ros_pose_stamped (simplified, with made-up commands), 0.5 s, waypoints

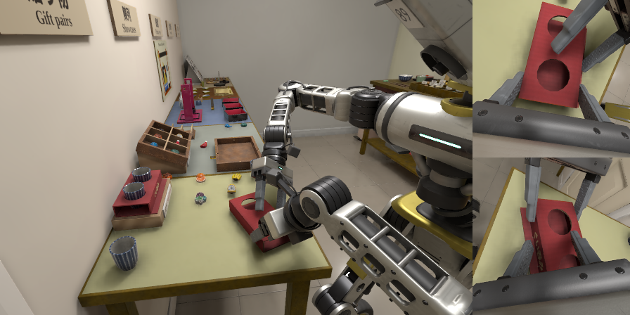R 377 -172 856, 43 64 -64, 82 4 57, 64. L 401 -114 849, 6 -62 -78, -100 -7 -2, 87. Base. Camera 636 265 1248, -33 -84 -44, -92 38 -3
right_pose: {position: {x: 0.3769, y: -0.1721, z: 0.8565}, orientation: {x: -0.552, y: -0.719, z: -0.421, w: 0.028}}
right_gripper: {position: 0.0636}
left_pose: {position: {x: 0.4010, y: -0.1136, z: 0.8489}, orientation: {x: 0.689, y: -0.646, z: 0.245, w: 0.218}}
left_gripper: {position: 0.0866}
base: {forward: 0.0000, left: 0.0000, turn_left: 0.000}

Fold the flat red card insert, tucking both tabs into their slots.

right_pose: {position: {x: 0.3780, y: -0.1725, z: 0.8474}, orientation: {x: -0.553, y: -0.720, z: -0.419, w: 0.025}}
right_gripper: {position: 0.0649}
left_pose: {position: {x: 0.4005, y: -0.1145, z: 0.8407}, orientation: {x: 0.685, y: -0.652, z: 0.245, w: 0.212}}
left_gripper: {position: 0.0821}
base: {forward: -0.0002, left: 0.0000, turn_left: 0.000}
